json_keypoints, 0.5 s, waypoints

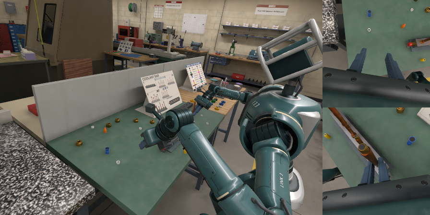R 447 -152 109, 32 56 -76, 87 -49 1, 11. L 400 409 208, 58 -21 -79, -34 -94 0, 45. Base. Camera 116 829 586, 46 -78 -42, -83 -54 10
{"right": {"points": [407.8, -219.4, 201.0, 433.4, -144.6, 109.3, 460.0, -159.8, 109.5]}, "left": {"points": [329.7, 434.0, 301.8, 388.4, 378.2, 207.4, 410.8, 439.5, 207.7]}, "base": [0.0, 0.0, 0.000]}

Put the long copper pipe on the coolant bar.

{"right": {"points": [410.6, -214.6, 191.8, 441.0, -142.6, 100.3, 458.4, -152.5, 100.4]}, "base": [-0.1, 0.2, 0.000]}
